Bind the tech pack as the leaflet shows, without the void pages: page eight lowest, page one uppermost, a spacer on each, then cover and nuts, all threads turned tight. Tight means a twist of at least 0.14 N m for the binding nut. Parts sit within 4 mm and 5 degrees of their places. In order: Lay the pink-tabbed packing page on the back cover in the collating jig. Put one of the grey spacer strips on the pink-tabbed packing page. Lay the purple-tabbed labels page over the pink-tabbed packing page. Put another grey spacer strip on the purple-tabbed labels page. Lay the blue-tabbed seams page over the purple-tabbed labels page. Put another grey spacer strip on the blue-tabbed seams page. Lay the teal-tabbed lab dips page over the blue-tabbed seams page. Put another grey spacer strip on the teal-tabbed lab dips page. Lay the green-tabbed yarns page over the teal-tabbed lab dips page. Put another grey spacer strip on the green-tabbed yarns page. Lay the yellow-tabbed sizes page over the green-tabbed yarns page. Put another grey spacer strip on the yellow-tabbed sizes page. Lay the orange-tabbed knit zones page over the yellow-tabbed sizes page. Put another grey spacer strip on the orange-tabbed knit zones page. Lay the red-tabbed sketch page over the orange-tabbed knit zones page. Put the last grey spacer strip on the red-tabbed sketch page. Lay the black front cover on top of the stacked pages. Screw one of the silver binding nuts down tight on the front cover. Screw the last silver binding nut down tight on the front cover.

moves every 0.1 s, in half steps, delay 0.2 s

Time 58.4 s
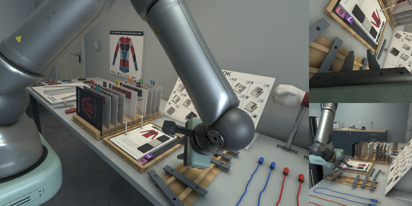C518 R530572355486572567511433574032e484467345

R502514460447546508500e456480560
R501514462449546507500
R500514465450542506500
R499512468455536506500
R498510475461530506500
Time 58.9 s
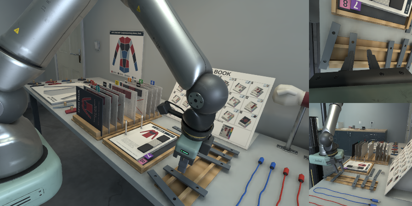C518 R531576344501596527550477583032e471459359

R498508481469524505500
R500504489483514501500
hold
hold
hold
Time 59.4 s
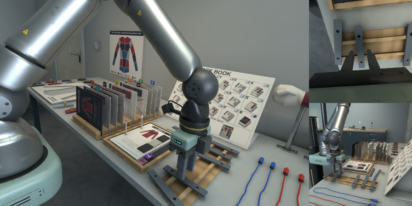C518 R530578339501600500568500573032e468463373

R498516501
R498530501
R500526500
R500514500
R500506500
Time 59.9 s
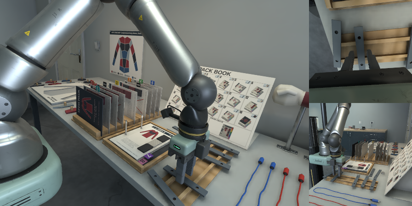C518 R530582339500600500568500573032e470464373

hold
hold
R500500500500500500468
hold
hold
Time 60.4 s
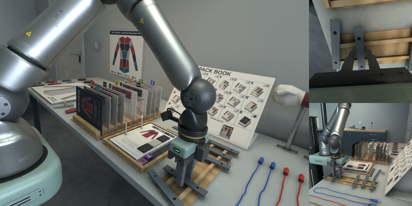C518 R530583339501600500568500573030e471465374

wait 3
R500486500
R497472503500498500500
R486468519500484500500
R475472539503468501500
R464474557503454501500
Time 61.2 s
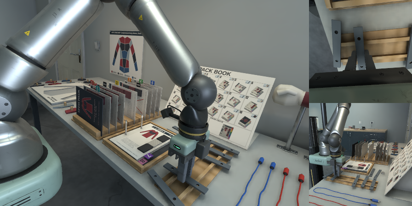C518 R530580339501600500568500574019e469463373

R453474568503442501500
R447474579503436501500e435464491
R445476585503432501500e436468488
R441480591503428501500e439470480
R439480591504428500500e444472476
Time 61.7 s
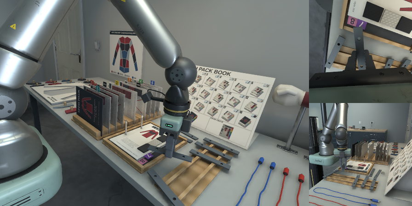C518 R519573355500600502528498596019e454454371

R439480591504428500500
R441482586503430501500
R445484580503436501500
R451486573503440501500
R459490561503450501500
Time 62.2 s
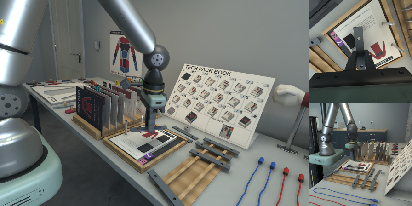C518 R503567380498600504460495592019e439447365

R470492546503462501500
R482494525503478501500
R495498509
hold
hold
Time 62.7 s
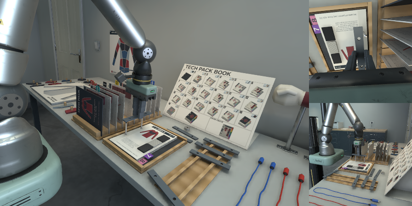C518 R493564394495600505426494567019e435445363

R493502505501500502500
R486504513
R485504515
R490504511
R494506507
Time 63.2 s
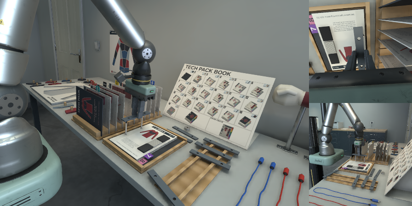C518 R492565396494600505426492567019e435446363

R496510502
R500512500
R500516500
R500522500
R500528500
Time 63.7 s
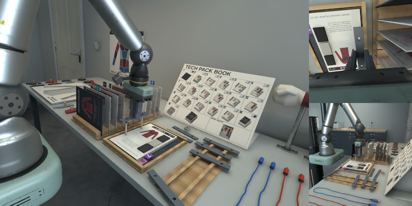C518 R490567398494600505426492567019e435446365

R500534500
R500536500
R500536500
R500536500
R500528500e511512519
